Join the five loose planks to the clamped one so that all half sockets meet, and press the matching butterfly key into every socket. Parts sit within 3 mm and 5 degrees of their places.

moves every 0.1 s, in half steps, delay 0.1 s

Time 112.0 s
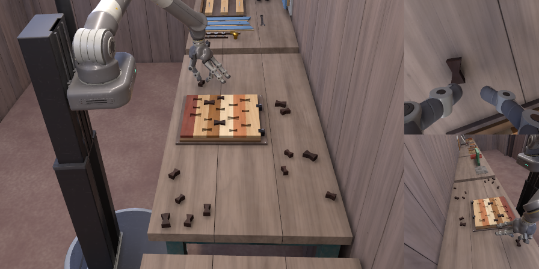C536 R489748716508600496592492461024t500475676i530621660m500522678r470624657e423615674

R491500525502482501500i500503497
R498498506
R498500499
Ri500503497
R500502500500500500500
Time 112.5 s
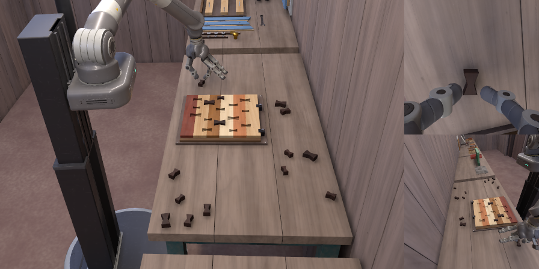C536 R487748720507600497594492468024t500475676i530620662m500522678r470624657e423616674

R503514499500498500500i500503497
R502528497i500503497
R501532498i500506495
R500526500
R500512500
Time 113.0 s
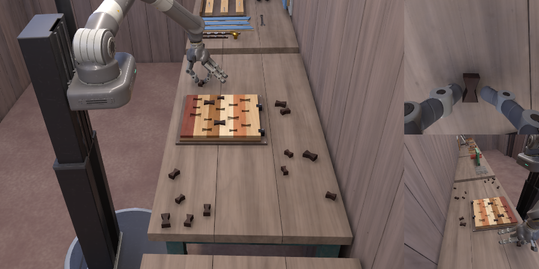C536 R488754720507600497595492469024t500475676i530621660m500522678r470624657e424620674

hold
hold
R498500499t500504500m500497500
Rt500505500m500496500
R500500500t500505500
Rt500505500m500496500
